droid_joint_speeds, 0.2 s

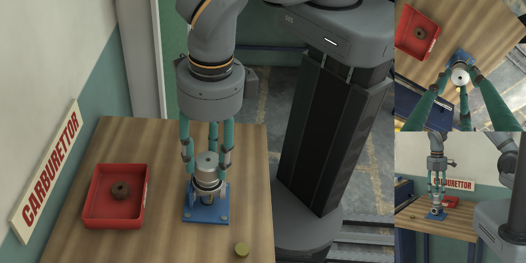R joints 5 -38 36 99 -14 52 -113, 546 191 122, 0 0 -100, -75 -66 0, 51. Torso joints 850. Base. Camera 808 557 619, -40 -61 -68, -83 55 0

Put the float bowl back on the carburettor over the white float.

[-0.01, 0.01, 0.15, -0.01, 0.04, -0.12, 0.04, 0.65, 0.000, 0.000, 0.000, 0.00]
